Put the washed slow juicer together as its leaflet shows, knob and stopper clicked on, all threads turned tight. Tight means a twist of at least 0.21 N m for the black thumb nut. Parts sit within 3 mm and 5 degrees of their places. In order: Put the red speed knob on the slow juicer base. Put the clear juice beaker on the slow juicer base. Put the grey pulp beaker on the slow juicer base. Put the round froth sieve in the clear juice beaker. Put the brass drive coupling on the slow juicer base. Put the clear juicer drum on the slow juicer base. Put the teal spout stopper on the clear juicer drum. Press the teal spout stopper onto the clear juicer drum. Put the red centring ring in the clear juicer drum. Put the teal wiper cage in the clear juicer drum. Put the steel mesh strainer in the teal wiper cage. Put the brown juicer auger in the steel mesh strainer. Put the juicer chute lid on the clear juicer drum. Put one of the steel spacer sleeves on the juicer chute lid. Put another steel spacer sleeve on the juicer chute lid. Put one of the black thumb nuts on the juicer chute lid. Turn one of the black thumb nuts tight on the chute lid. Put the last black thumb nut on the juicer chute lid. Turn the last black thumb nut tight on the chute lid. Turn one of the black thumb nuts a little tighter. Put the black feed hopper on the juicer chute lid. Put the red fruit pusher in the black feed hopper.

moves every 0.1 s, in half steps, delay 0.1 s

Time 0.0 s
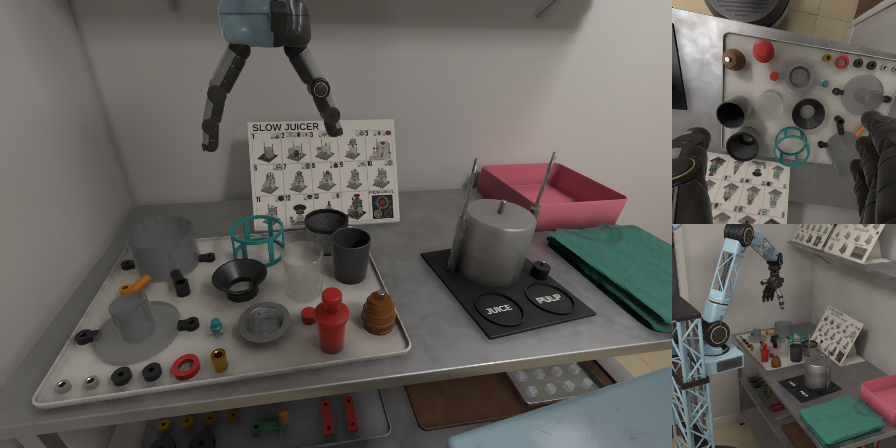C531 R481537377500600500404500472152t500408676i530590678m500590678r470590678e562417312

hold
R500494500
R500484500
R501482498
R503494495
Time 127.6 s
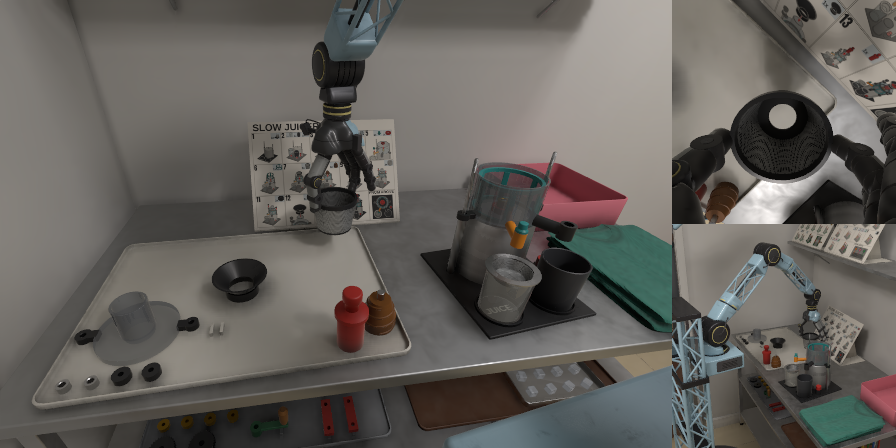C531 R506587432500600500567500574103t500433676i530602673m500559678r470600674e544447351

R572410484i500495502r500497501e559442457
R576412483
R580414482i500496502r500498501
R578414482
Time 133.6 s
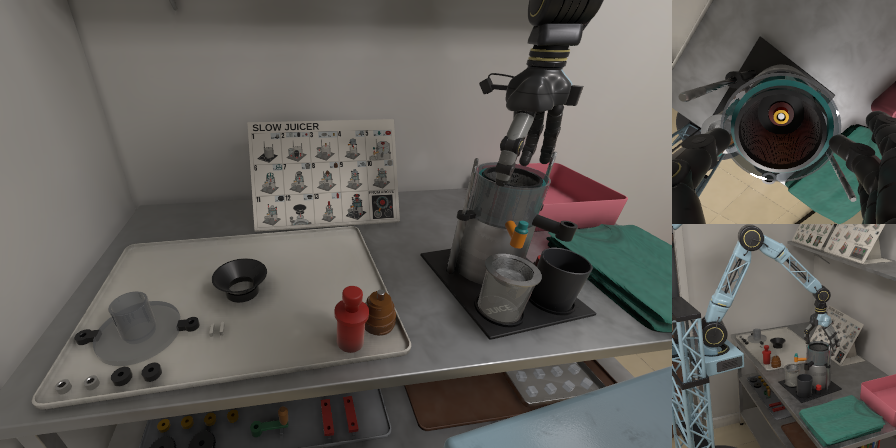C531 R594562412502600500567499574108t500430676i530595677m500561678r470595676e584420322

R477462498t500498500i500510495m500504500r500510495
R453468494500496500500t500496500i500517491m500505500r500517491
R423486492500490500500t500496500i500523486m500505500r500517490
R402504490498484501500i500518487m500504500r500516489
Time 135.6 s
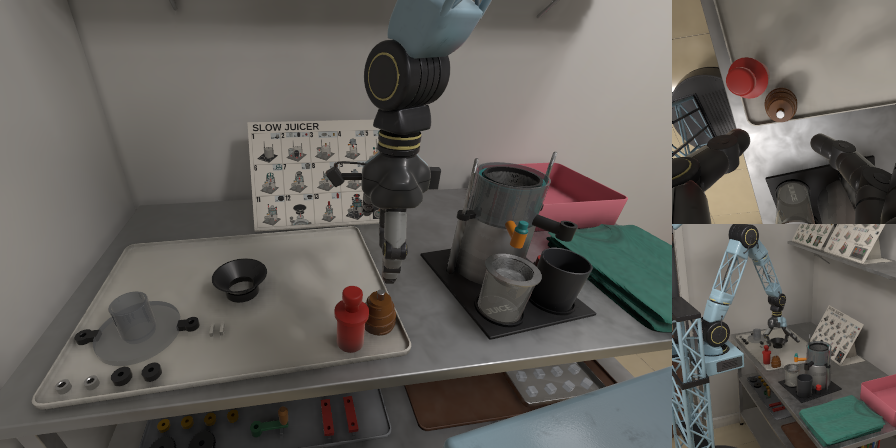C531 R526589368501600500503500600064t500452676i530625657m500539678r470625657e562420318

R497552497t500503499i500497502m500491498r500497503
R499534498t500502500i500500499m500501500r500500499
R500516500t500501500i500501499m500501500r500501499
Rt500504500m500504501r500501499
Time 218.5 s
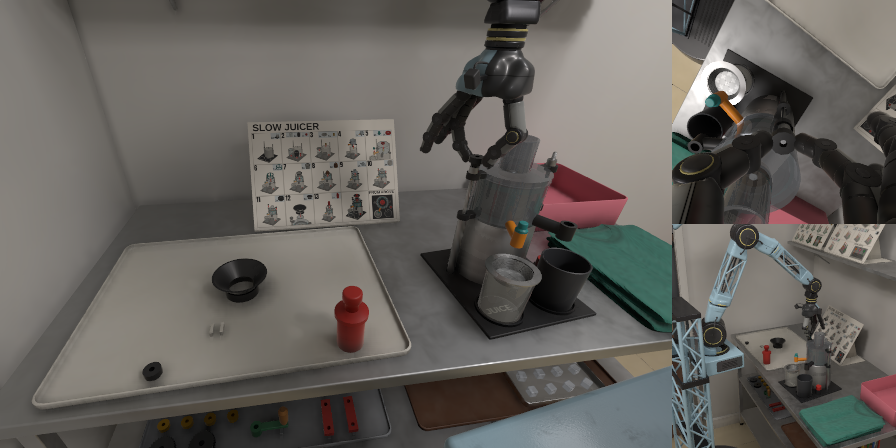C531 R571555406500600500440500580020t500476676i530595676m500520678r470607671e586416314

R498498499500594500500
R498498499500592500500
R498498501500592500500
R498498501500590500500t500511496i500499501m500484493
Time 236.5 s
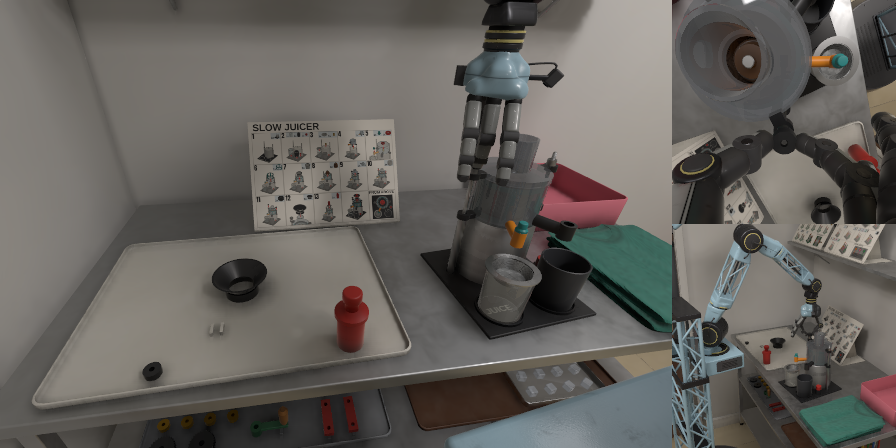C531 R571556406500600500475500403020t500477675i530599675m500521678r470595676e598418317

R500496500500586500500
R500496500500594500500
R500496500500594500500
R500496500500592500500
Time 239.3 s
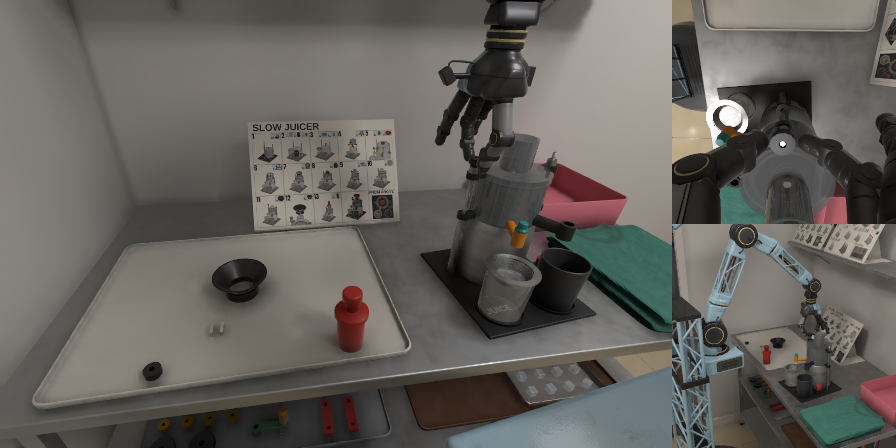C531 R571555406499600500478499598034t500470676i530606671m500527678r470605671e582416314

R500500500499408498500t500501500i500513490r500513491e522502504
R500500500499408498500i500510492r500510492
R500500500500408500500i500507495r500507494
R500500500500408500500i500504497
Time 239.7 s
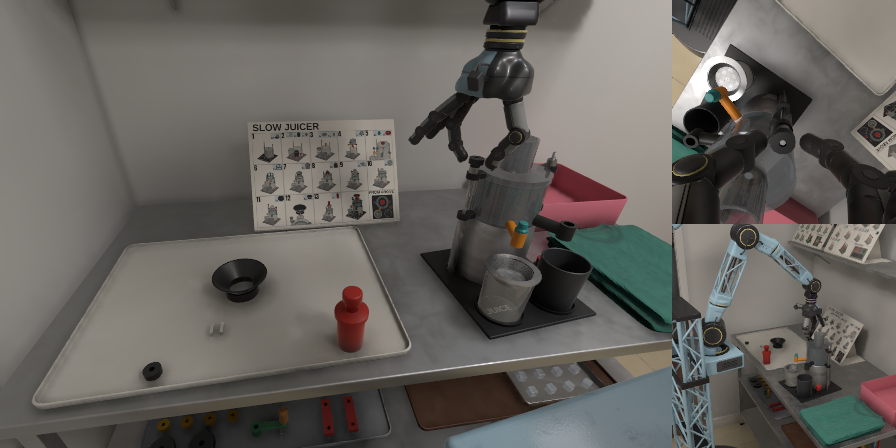C531 R571555406500600500423500563034t500470676i530622659m500527678r470621660e586416314

R500498500500408500500
R500500500500408500500r500501499
R502500499500408500500
R500500500500408500500
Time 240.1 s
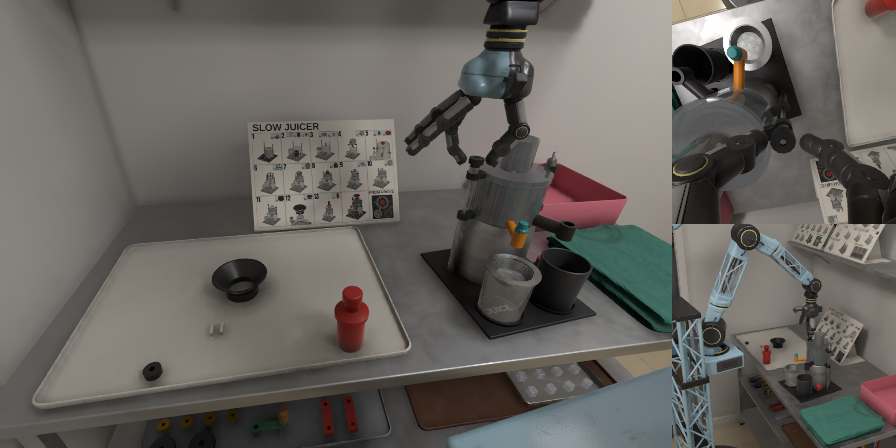C531 R571555406500600500400500503034t500470676i530625657m500527678r470624657e590417315

R500500500500408500500t500501500m500499500
R500500500499408498500t500504500m500496500
R502500499499410498500t500505500m500495500
R500500500500408500500t500505500m500495500
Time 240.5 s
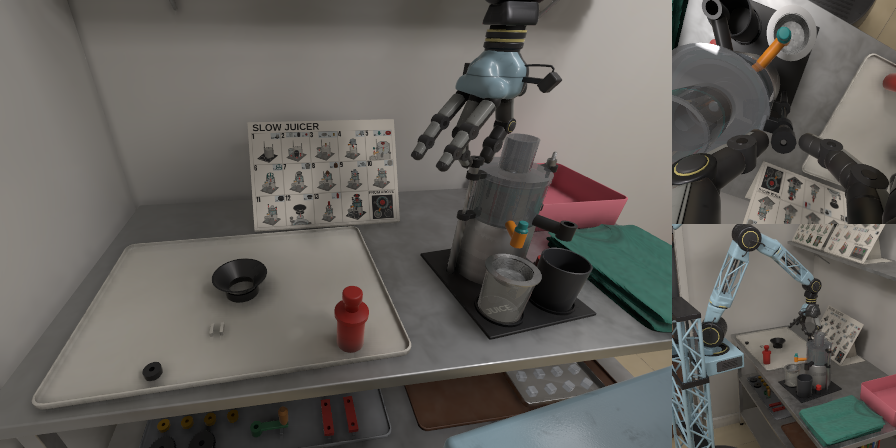C531 R571555406500600500419500442030t500472676i530625657m500525678r470624657e593417315

R500500500498406501500t500505500m500495500
R500500500500410500500t500502499m500497499
R500500500500466500500t500506498i500496503m500490496r500498502
R500500500500538500500t500510496i500493506m500483493r500495504
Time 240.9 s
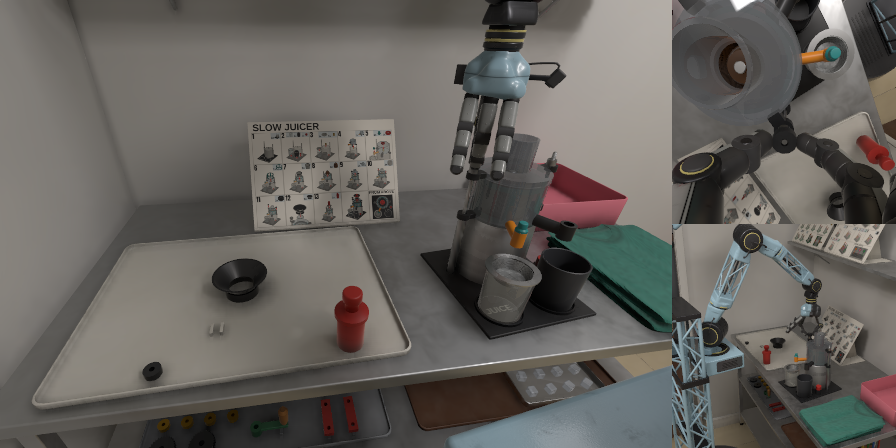C531 R571555406500600500468500405023t500476676i530624657m500522678r470624657e597418316

R500500500500586500500t500512495i500493506m500480492r500493506
R501498502500598500500t500513496i500492506r500492506
R500498500500598500500t500512496i500492506r500492506
R500498500500594500500i500492506r500492506
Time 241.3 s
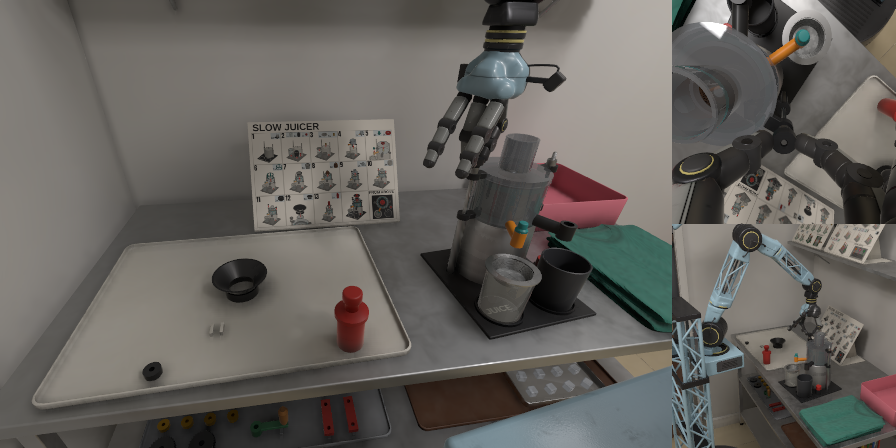C531 R571556406500600499422500437020t500477675i530615665m500521677r470616663e594417316

R500498500500592500500i500492505r500492505
R500498500500592500500i500492505r500492505
R500498500500592500500i500493504m500481493r500492505
R499498498500592500500i500493504r500492504
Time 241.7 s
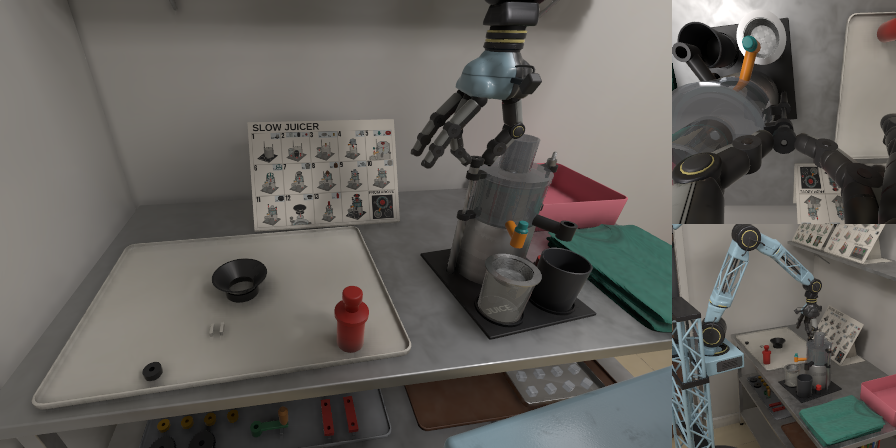C531 R571556406500600499400500498020t500477675i530606671m500521677r470607669e590417315

R500498500500592500500i500494503r500492504
R498498501500592500500i500495502r500493504
R498498499500592500500
R498498499500592500500i500496502r500496502
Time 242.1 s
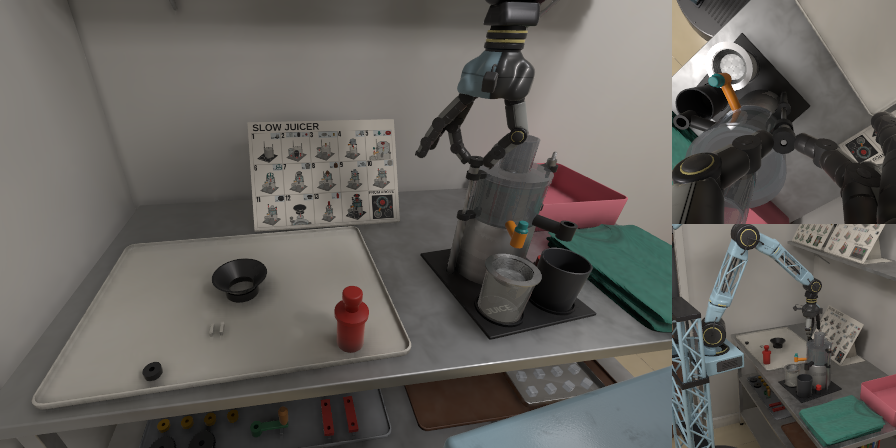C531 R571556406500600499419500559020t500477675i530598675m500520677r470598674e587416315

R498498501500592500500
R498498501500594500500
R498498501502592499500
R498498501502592499500
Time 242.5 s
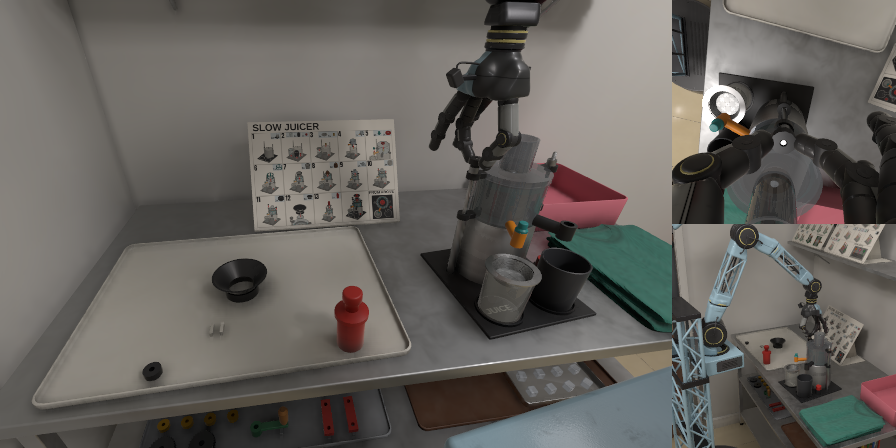C531 R571556406500600500473500596020t500477675i530595676m500520677r470595676e583416315

R498498501500592500500
R498498501500586500500t500509497m500486495
R498496501500556500500t500503499m500495498
Rt500499500m500501500
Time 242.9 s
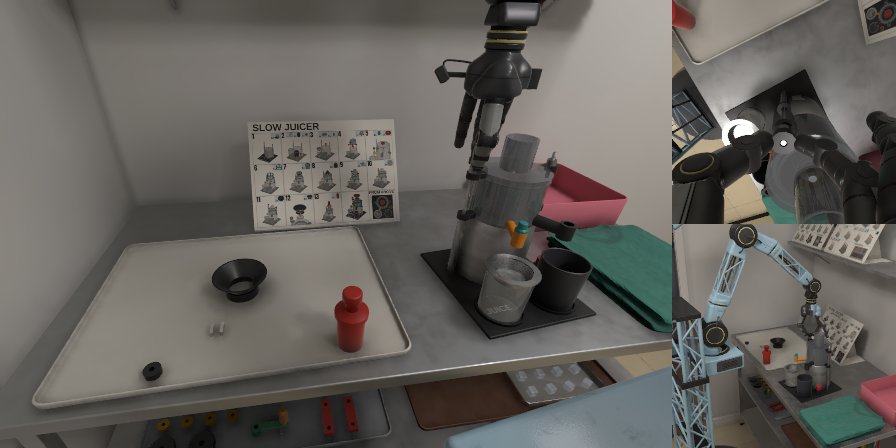C531 R571556406500600500533500594021t500477675i530595676m500521678r470595676e580416314

hold
Rt500499500
R498498501500500500500t500499500m500500499
Rt500497500m500502500
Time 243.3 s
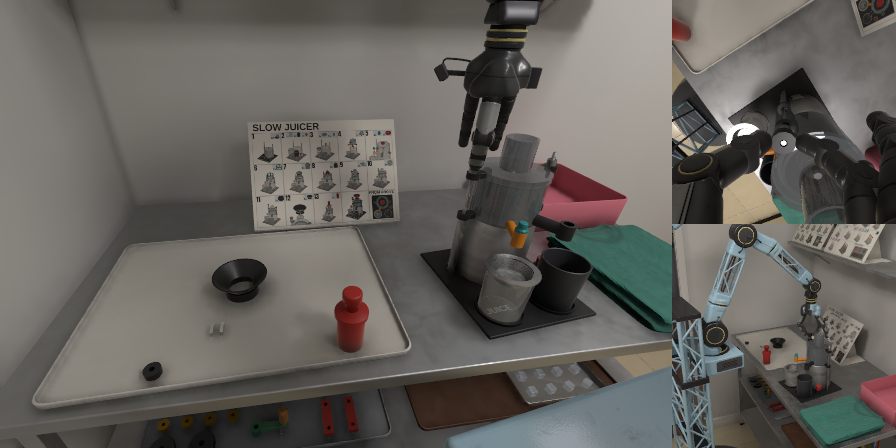C531 R571555406500600500537500593024t500475676i530595676m500522678r470595676e580416314

Rt500496500m500504500
hold
R500496500i500514492m500503500r500514493
R500480500i500522487r500517491
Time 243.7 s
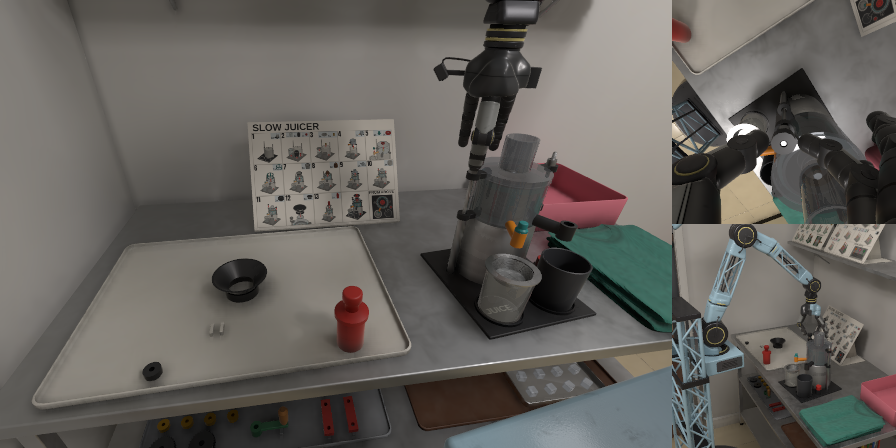C531 R571555406500600500537500593031t500471676i530595676m500526678r470595676e580416314

R495466497i500523486r500520488
R478460487500498500500i500515489r500517488
R454468475500496500500t500498500i500508493m500503500r500513490
R425490463500492500500t500496500i500505496m500504500
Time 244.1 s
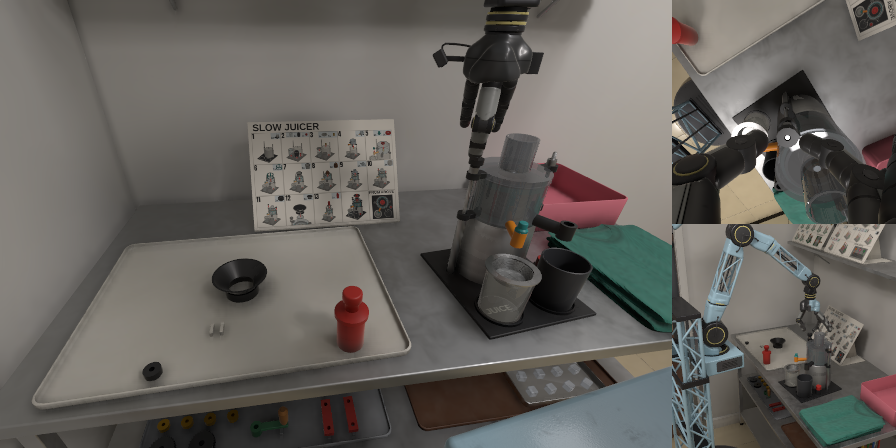C531 R568549404500600500536500593033t500471676i530619662m500527678r470619662e580415310

R407514455500486500500t500497500i500503497r500504497
R400534453500478500500i500503497
R399542451498470501500i500505496
R401546451498462501500
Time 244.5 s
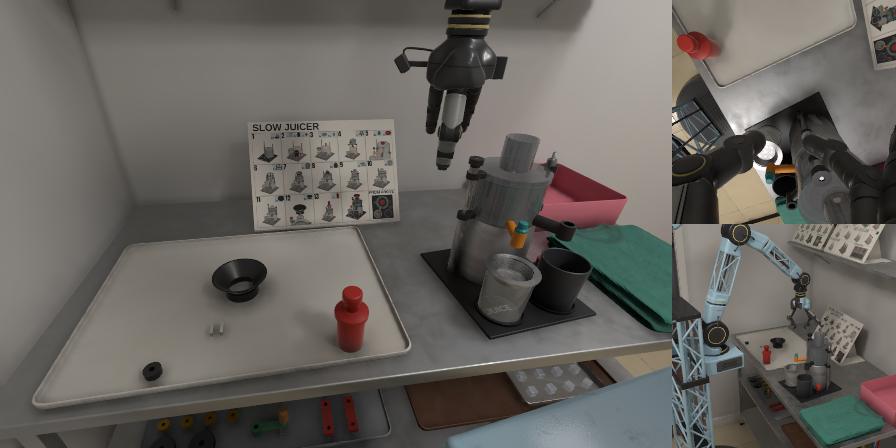C531 R550552396500600501525499597040t500468676i530618663m500531678r470625657e576414306

R402548453501456502500
R402550453501454502500i500505496
R404552452500454500500e476512527
R402550453500454500500i500502498e471514531
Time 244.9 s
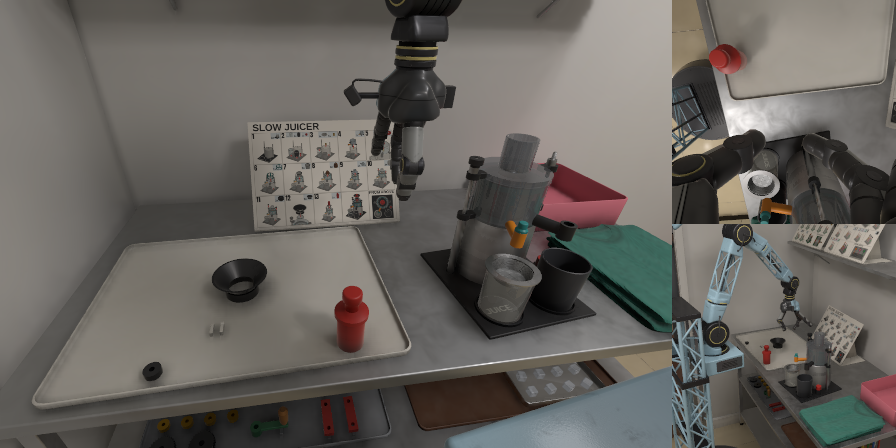C531 R530562386500600500495500600040t500468676i530624658m500531678r470625657e571415309

R404550452499456502500
R401550451499456502500
R404550452501454502500
R402550453501454502500
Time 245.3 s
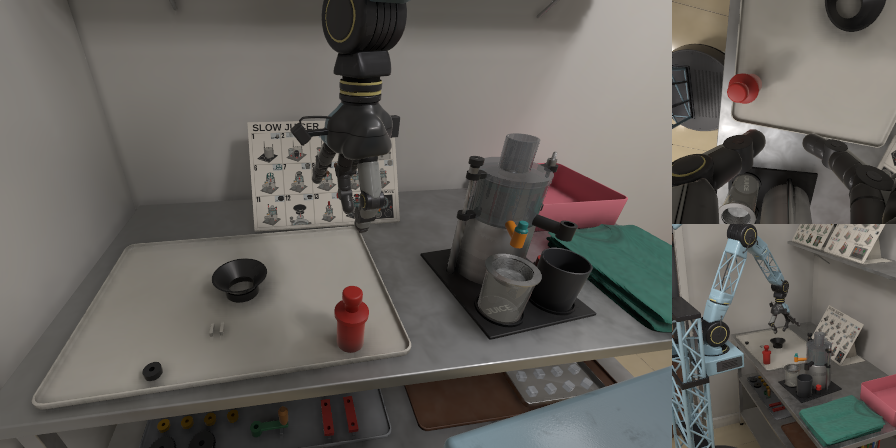C531 R510572376500600500463500593040t500468676i530625657m500531678r470625657e564419315

R402548453501454502500
R402550453500454500500
R402550453500454500500
R404550452501456502500
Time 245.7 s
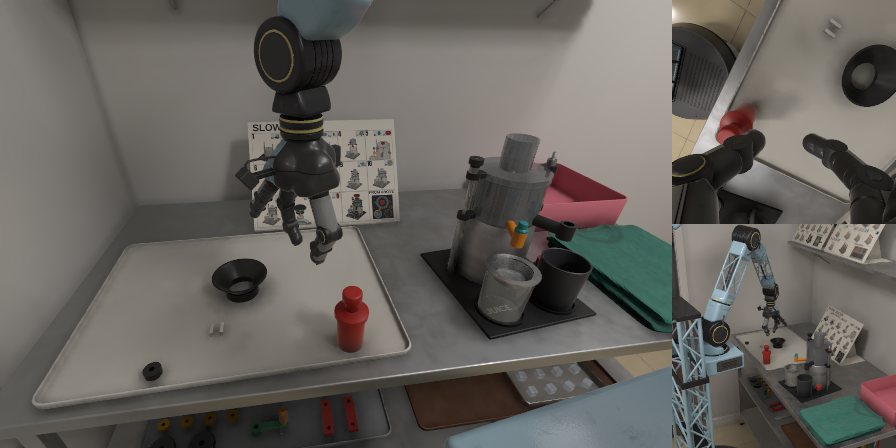C531 R490583366501600500435501576040t500468676i530625657m500531678r470625657e552424322

R404550452501456502500
R404550452501454502500
R402550453501454502500
R402550453501454502500
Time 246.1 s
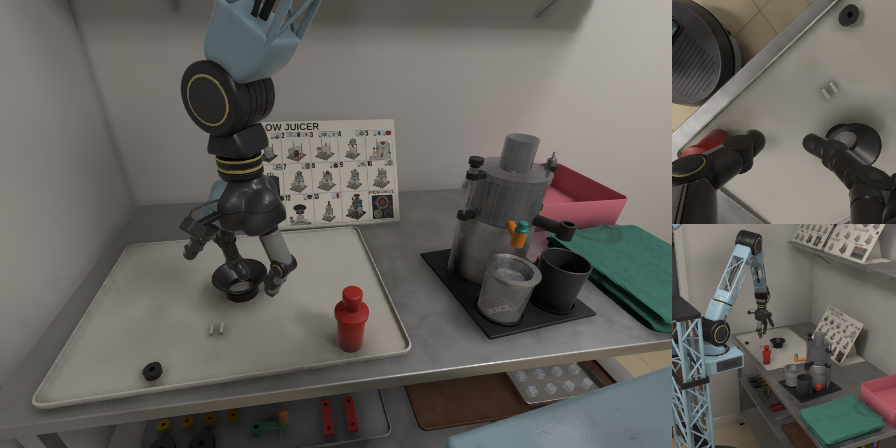C531 R470593357501600500414501552040t500468676i530625657m500531678r470624657e539432328

R402548453501456502500
R404550452500462500500
R404550454501468502500
R409548455501476502500
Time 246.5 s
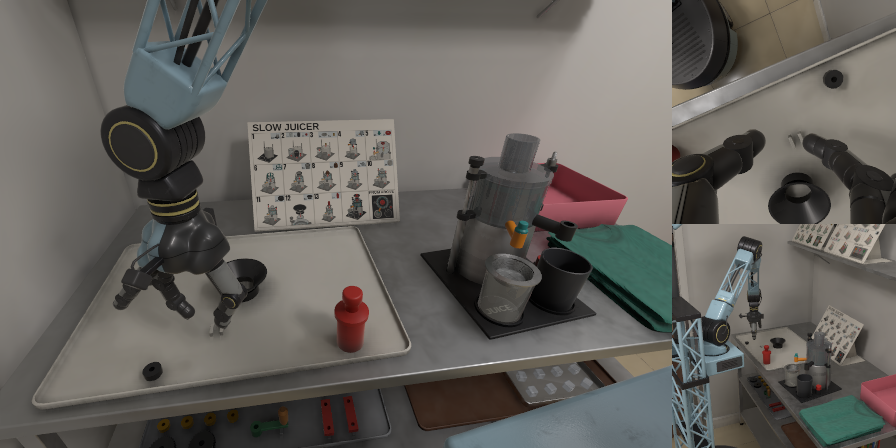C531 R450603347501600500403501525040t500468676i530625657m500531678r470624657e524443331

R416544459501482502500e438554503
R433538467501490502500
R450530477
R472520487
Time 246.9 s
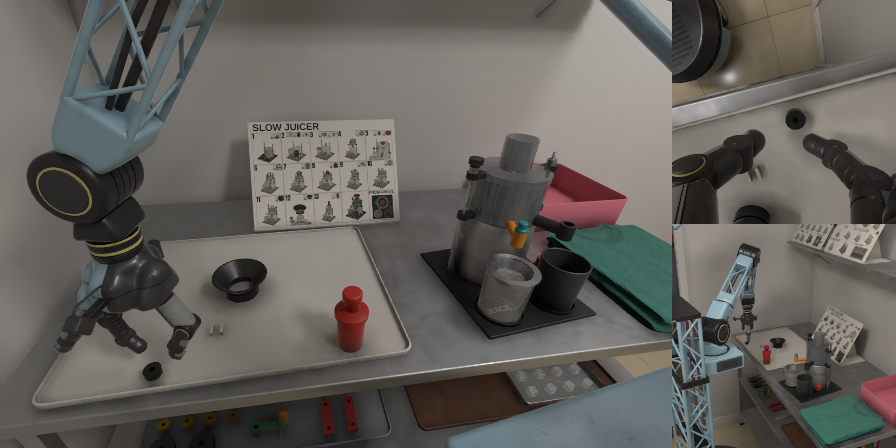C531 R434612340501600500401501513040t500468676i530625657m500531678r470624657e510454332

R486514494
R498508499
hold
hold
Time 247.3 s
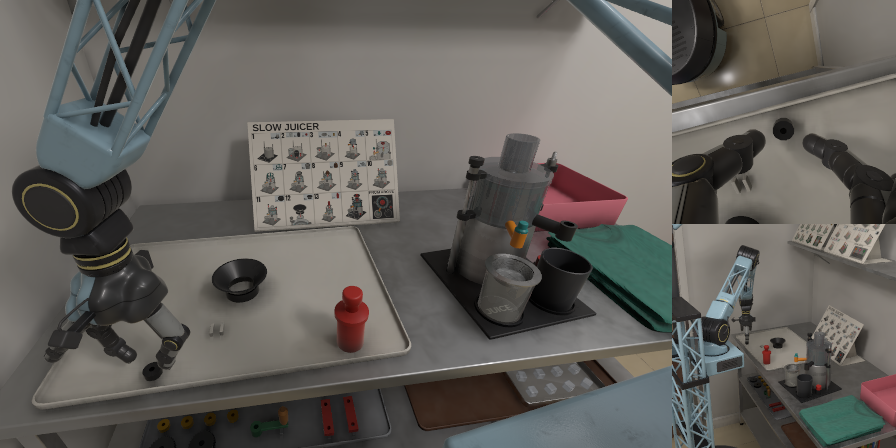C531 R431615338500600500401500514040t500468676i530625657m500531678r470624657e506458331

R502510499
R500522500
R499530498
R500528500t500502500m500499500
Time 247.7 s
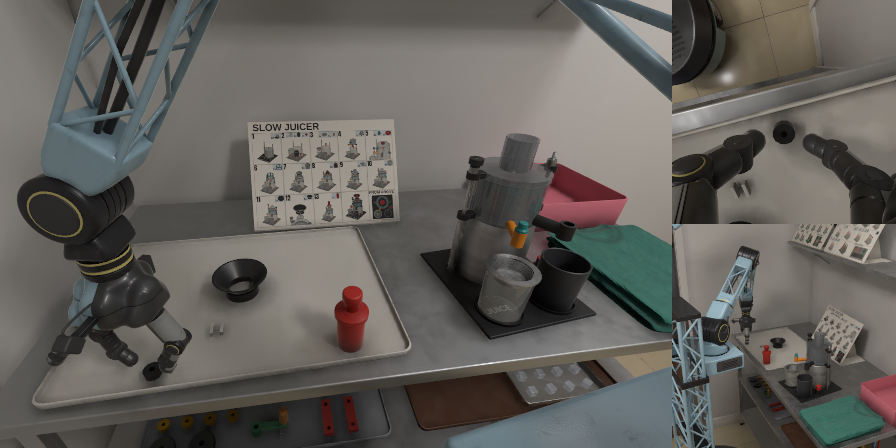C531 R431617338500600500401500514040t500468676i530625657m500531678r470624657e506459332

R502526499t500505500m500495500
R500520500t500509500m500492500
R500510500t500510500m500490500
Rt500505500m500496500
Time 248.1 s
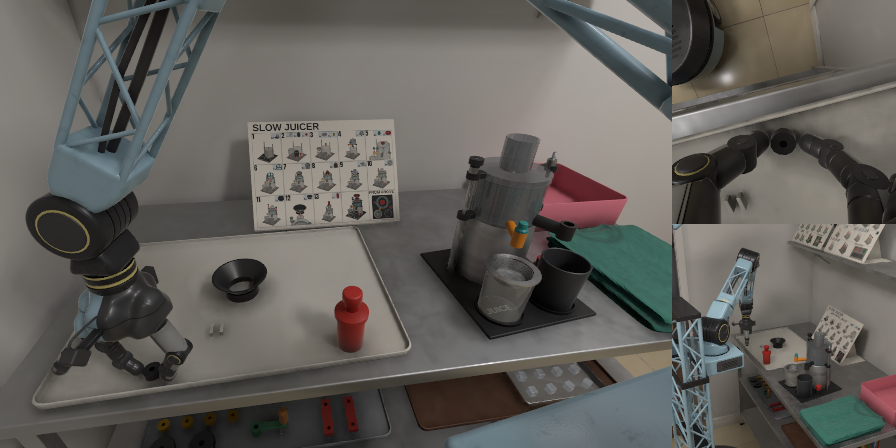C531 R431622338500600500401500514029t500473676i530625657m500525678r470624657e503462332

Rt500505500m500496500
Rt500505498i500499501m500492497
Rt500516494i500494505m500477491r500497503
Rt500525489i500493506m500464482r500493506
Rt500526488i500493506m500464481r500491507
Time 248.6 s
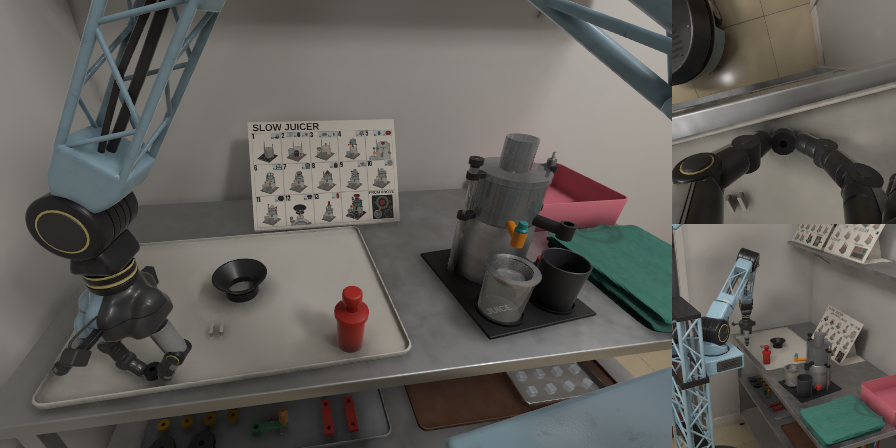C531 R431622338500600500401500514021t500476676i530623658m500520677r470624658e503462332

Rt500526489i500492506m500464482r500492506
Rt500525489i500492506m500465482r500492506
Ri500492506m500464482r500492505
R500498500i500492505r500492505
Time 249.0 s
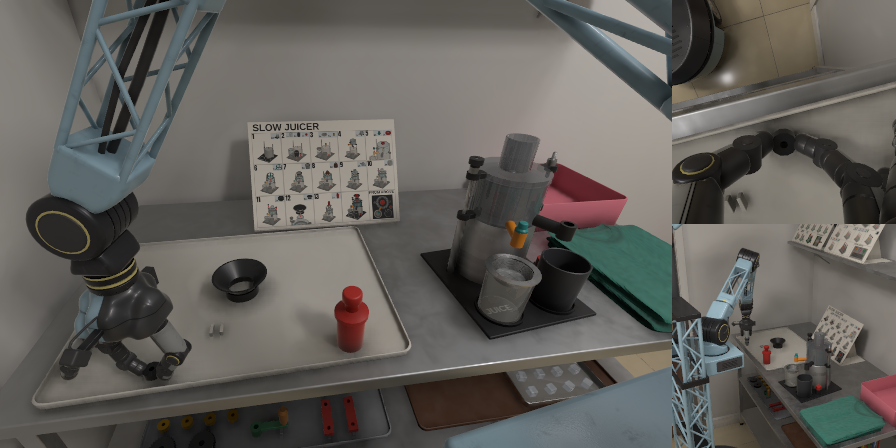C531 R431622338500600500401500514019t500478675i530614666m500520677r470614666e503462332

R500488500i500492505r500492505
R502478499t500524490r500492505
R507474502i500494503m500465482r500492504
R516476506
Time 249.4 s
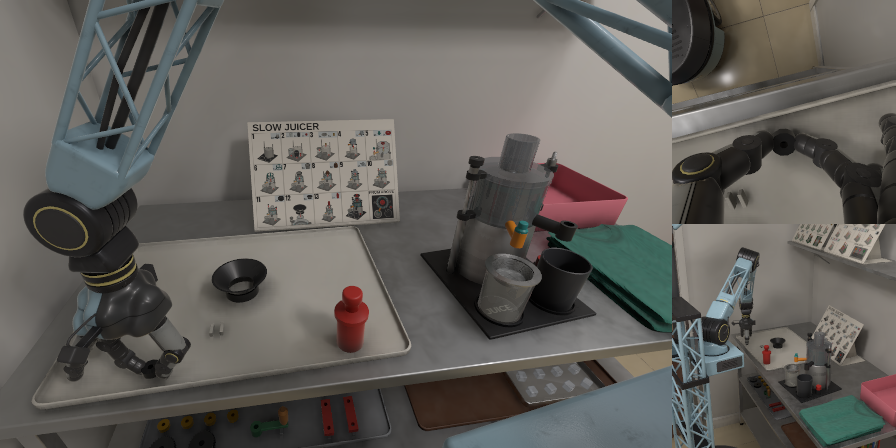C531 R431620338500600500401500514019t500478675i530605672m500520677r470604672e504461332

R535472515i500496502r500496502
R554460524i500496502r500496502
R576446535498502501500
R587438538498504501500
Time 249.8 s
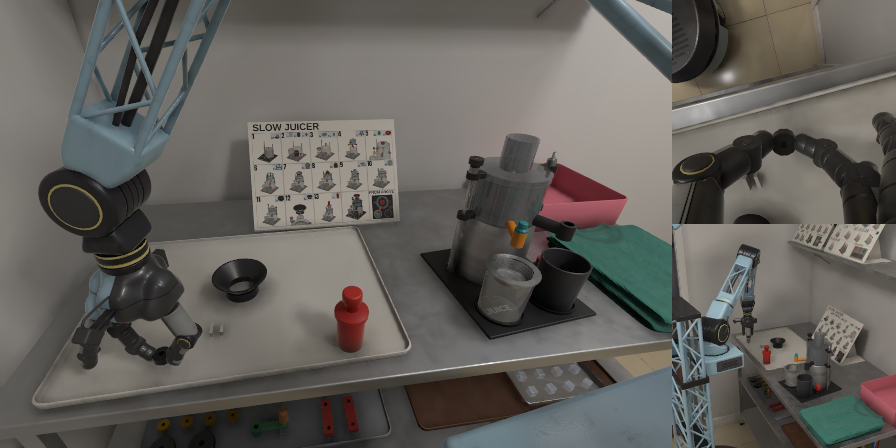C531 R438614341500600500401500514019t500478675i530599675m500520677r470597675e510455332

R594436540499506498500i500498501
R596436540499506498500
R595436542499508498500
R595436542498510499500
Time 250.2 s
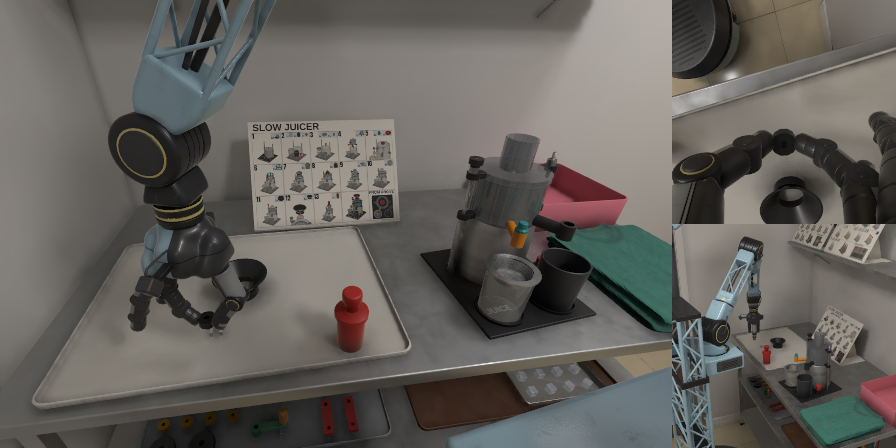C531 R456601348499600500401499517019t500478675i530597676m500520677r470595676e527442333

R595436542499510498500
R596436540499510498500
R594436540499510498500
R595436542498512499500
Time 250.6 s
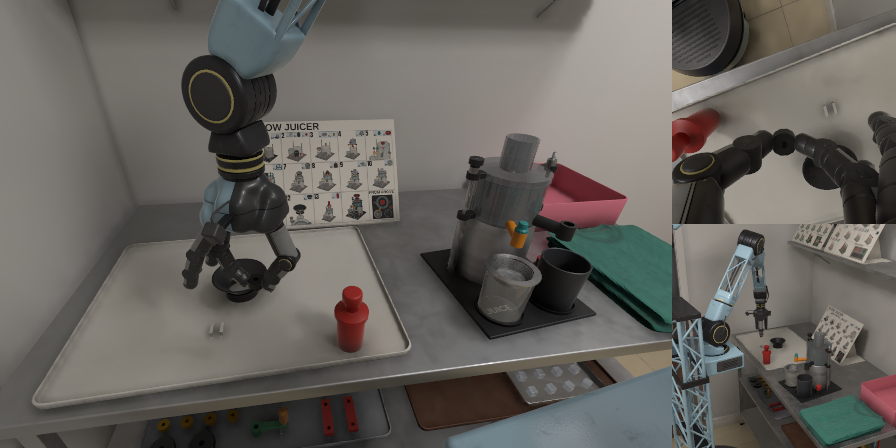C531 R475589357499600500403499523019t500478675i530596676m500520677r470595676e545431329

R595438542498512499500e581462471
R597438542499512498500e578464466
R595438542499510498500
R595440542499510498500
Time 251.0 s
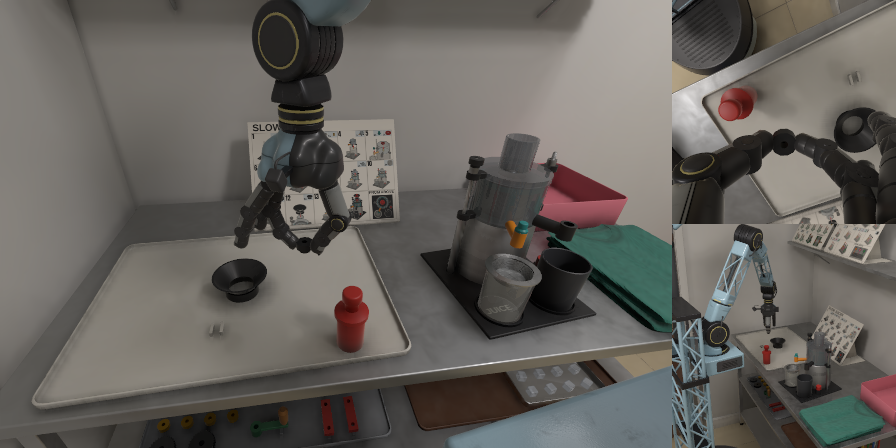C531 R494576365499600500405499531019t500478675i530596676m500520677r470595676e562422322

R597442542499510498500
R599442543499512498500
R599442543499512498500
R597446544499512498500
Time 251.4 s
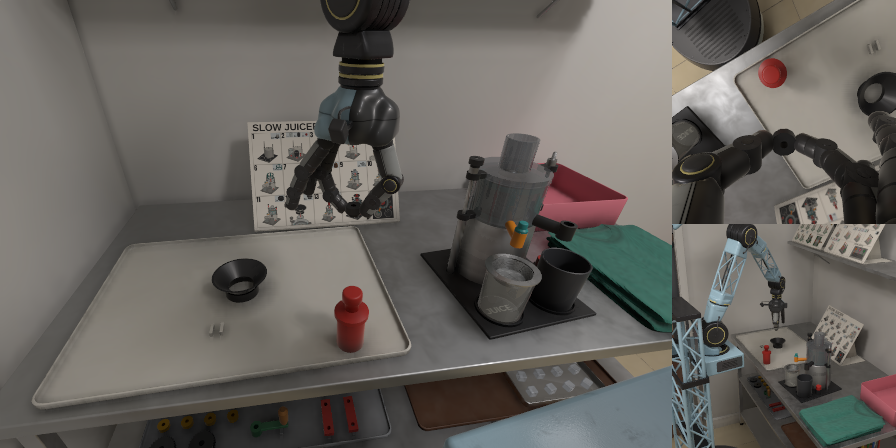C531 R514564373499600500407499538019t500478675i530596676m500520677r470595676e574416312

R599448543499510498500
R599448543499510498500
R602450544499510498500
R602454544499512498500
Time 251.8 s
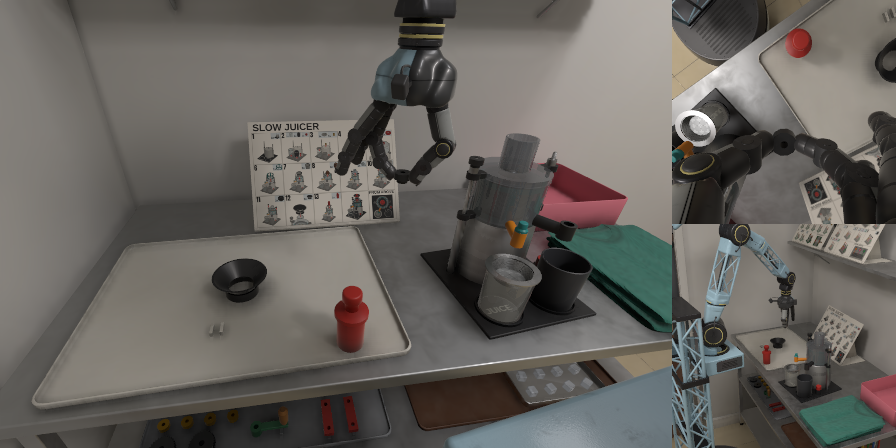C531 R534553382499600500411499545019t500478675i530596676m500520677r470595676e581413303

R604456544499512498500
R604458546500512500500
R606462545500510500500
R606466545499510498500
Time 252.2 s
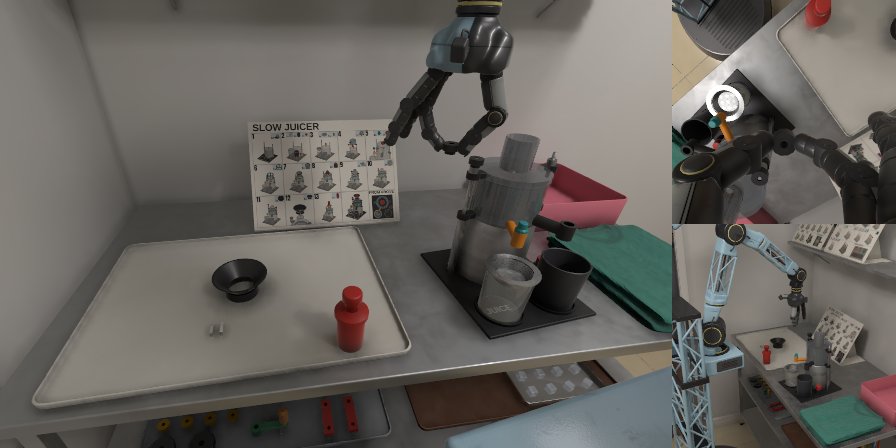C531 R555543391499600500414499552019t500478675i530596676m500520677r470595676e585411299

R607472547499510498500
R607478547499510498500
R609486549499510498500
R610492546501510498500
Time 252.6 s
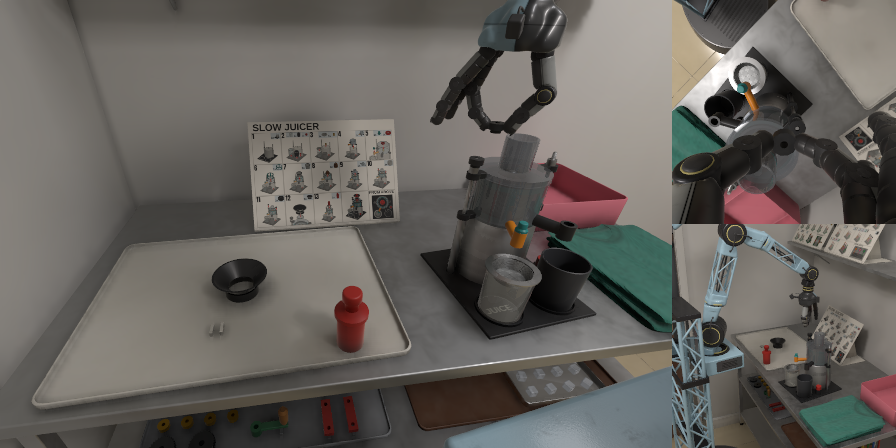C531 R576537401499600499418499558019t500478675i530596676m500520677r470595676e589412300

R611498548501508498500
R610506546500506500500
R608518547500506500500
R600530545e545522550
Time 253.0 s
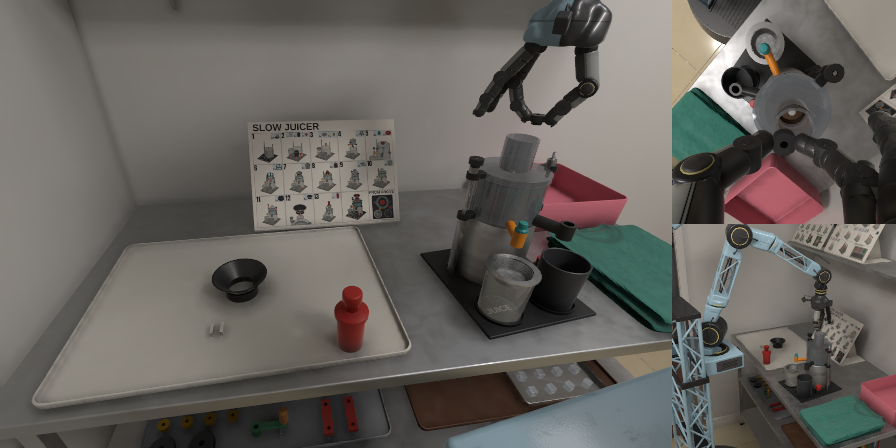C531 R599537410499600499422500562019t500478675i530596676m500520677r470595676e595414308

R576544533501502498500
R549554520
R521550509
R505536503
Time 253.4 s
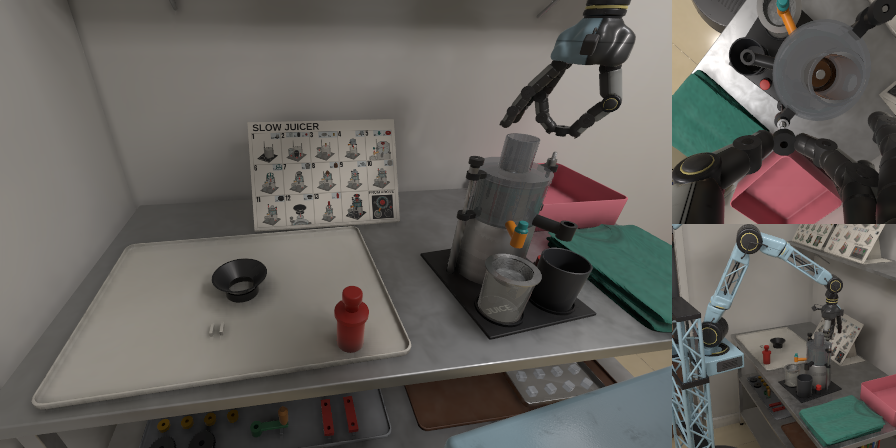C531 R615545417499600499423500564019t500478675i530596676m500520677r470595676e603419318

R500518500
hold
hold
hold
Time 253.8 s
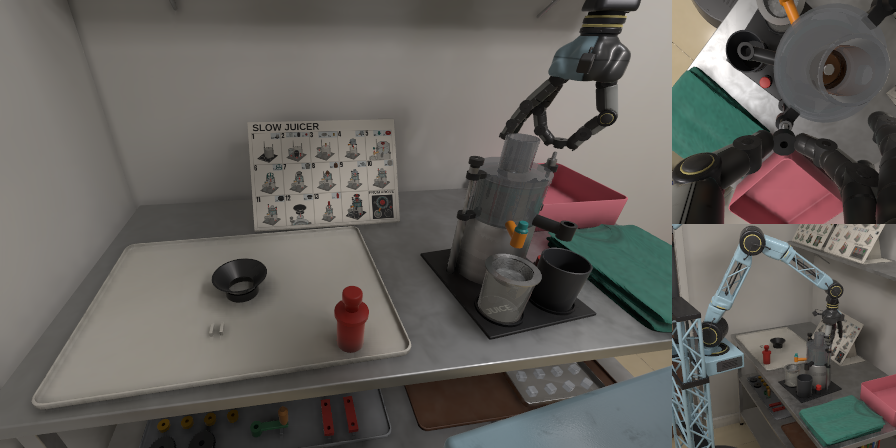C531 R616550418500600499423500564019t500478675i530596676m500520677r470595676e604420320

hold
hold
R498502501
hold
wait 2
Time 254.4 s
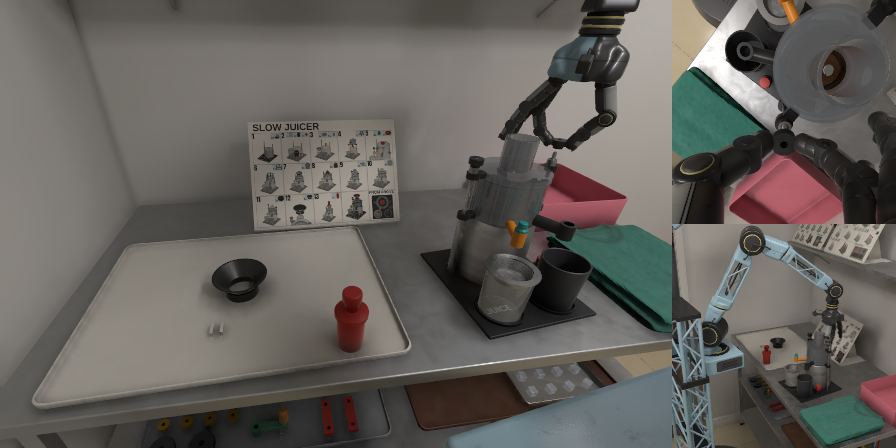C531 R616550418500600500423500564019t500478675i530596676m500520677r470595676e604420320

R499504498
R497508497
R498516499
R498518501
R500520500
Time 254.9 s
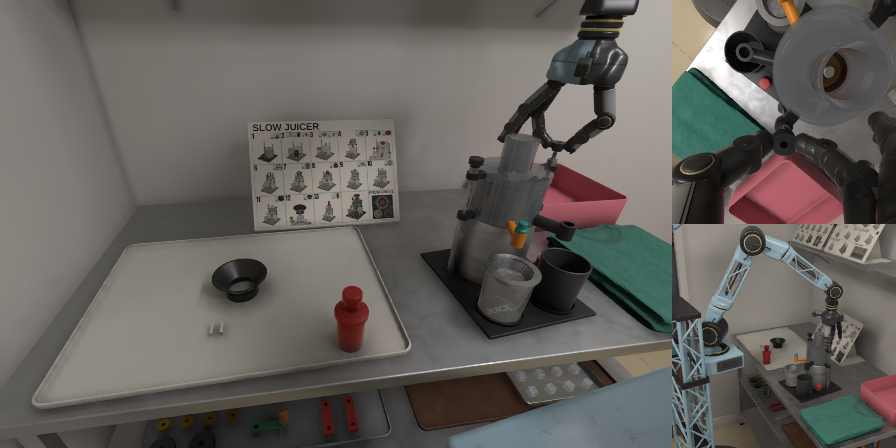C531 R615552417500600500423500564019t500478675i530596676m500520677r470595676e604420321

R500516500
hold
hold
R499502498
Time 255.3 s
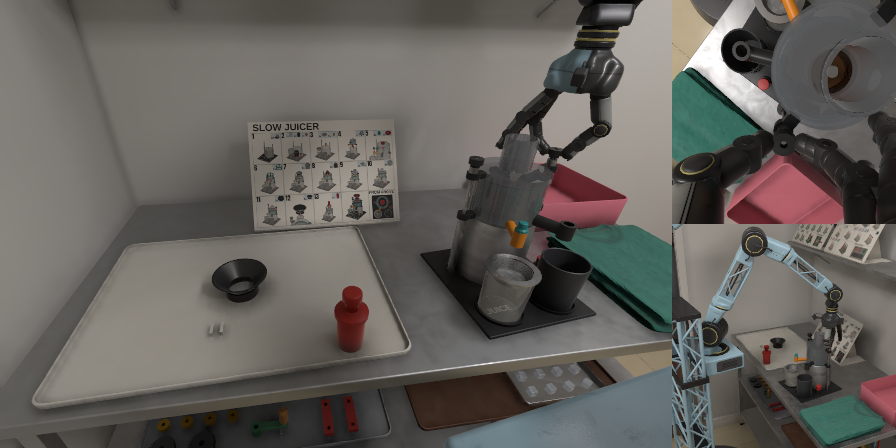C531 R615555417500600500423500564019t500478675i530596676m500520677r470595676e604421322

hold
hold
R499502498499536498500t500521492i500499500m500469486r500499500
R499502498500574500500t500518493m500472488
R499502498500594500500t500516495i500499500m500475490
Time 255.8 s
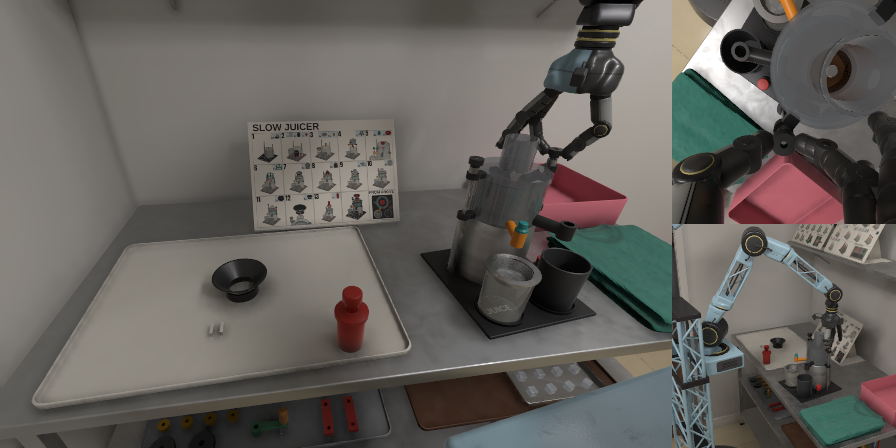C531 R615555417500600500428500569019t500478675i530596676m500520677r470595676e604421322

R499502498500596500500t500515495i500499500m500477491
R499502498500596500500t500514495m500478491
R499502498500594500500
R499502498498594501500m500479492
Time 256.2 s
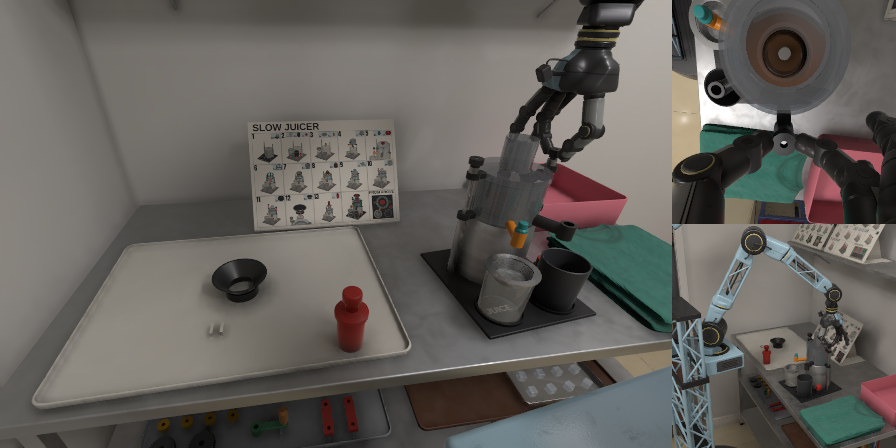C531 R615555417500600500486500599020t500477675i530594676m500520677r470594676e599421323

R499502498498594501500t500513495
R499502498500596500500m500480492
R499502498500594500500
R499502498500594500500
